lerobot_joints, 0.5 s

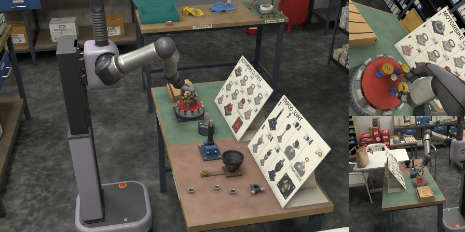R joints 120 18 38 120 46 46 -63, 457 -7 97, -1 1 -100, 99 13 0, 17, tips 12 24 104, 20 53 105, 6 55 105, -9 36 47. Torso joints 799. Base. Camera 97 -1825 1123, 13 85 -52, 99 -17 -2
{"j1.pos": 120.2, "j2.pos": 17.9, "j3.pos": 38.0, "j4.pos": 120.5, "j5.pos": 46.1, "j6.pos": 45.9, "j7.pos": -62.6, "grip.pos": 22, "thumb_x.pos": 11.8, "thumb_y.pos": 23.7, "thumb_z.pos": 104.3, "index_x.pos": 20.1, "index_y.pos": 52.9, "index_z.pos": 104.8, "middle_x.pos": 5.7, "middle_y.pos": 54.6, "middle_z.pos": 105.1, "ring_x.pos": -8.6, "ring_y.pos": 36.1, "ring_z.pos": 47.2, "t1.pos": 798.5, "forward.pos": 0.0, "left.pos": 0.0, "turn_left.pos": 0.0}

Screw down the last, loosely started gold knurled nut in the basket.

{"j1.pos": 109.4, "j2.pos": 3.8, "j3.pos": 50.7, "j4.pos": 98.5, "j5.pos": 87.8, "j6.pos": 83.6, "j7.pos": -26.0, "grip.pos": 3, "thumb_x.pos": 14.6, "thumb_y.pos": 46.6, "thumb_z.pos": 96.1, "index_x.pos": 18.1, "index_y.pos": 44.2, "index_z.pos": 101.8, "middle_x.pos": 5.0, "middle_y.pos": 44.2, "middle_z.pos": 100.8, "ring_x.pos": -8.4, "ring_y.pos": 35.4, "ring_z.pos": 47.2, "t1.pos": 798.5, "forward.pos": 0.0, "left.pos": 0.1, "turn_left.pos": 0.0}
